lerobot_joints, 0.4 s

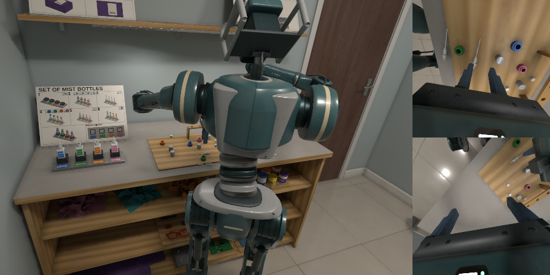R joints 92 14 -80 96 -87 100 -98, 417 3 256, 0 0 -100, 0 100 0, 110. L joints 57 51 -73 123 69 -94 -2, 356 188 90, -1 1 -100, 94 34 -1, 35. Torso joints 442. Base. Camera -767 36 663, 89 11 -44, 17 -98 8
{"right_j1.pos": 92.1, "right_j2.pos": 14.3, "right_j3.pos": -80.3, "right_j4.pos": 95.7, "right_j5.pos": -86.9, "right_j6.pos": 100.0, "right_j7.pos": -98.1, "right_grip.pos": 100, "left_j1.pos": 57.2, "left_j2.pos": 50.9, "left_j3.pos": -72.8, "left_j4.pos": 123.0, "left_j5.pos": 68.6, "left_j6.pos": -94.3, "left_j7.pos": -1.6, "left_grip.pos": 32, "t1.pos": 442.0, "forward.pos": 0.0, "left.pos": 0.0, "turn_left.pos": 0.0}

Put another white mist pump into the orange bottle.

{"right_j1.pos": 92.1, "right_j2.pos": 14.3, "right_j3.pos": -80.3, "right_j4.pos": 95.8, "right_j5.pos": -86.9, "right_j6.pos": 99.9, "right_j7.pos": -98.1, "right_grip.pos": 100, "left_j1.pos": 55.3, "left_j2.pos": 48.0, "left_j3.pos": -72.1, "left_j4.pos": 124.8, "left_j5.pos": 66.7, "left_j6.pos": -95.0, "left_j7.pos": 0.3, "left_grip.pos": 32, "t1.pos": 441.9, "forward.pos": -0.2, "left.pos": 0.0, "turn_left.pos": 0.0}
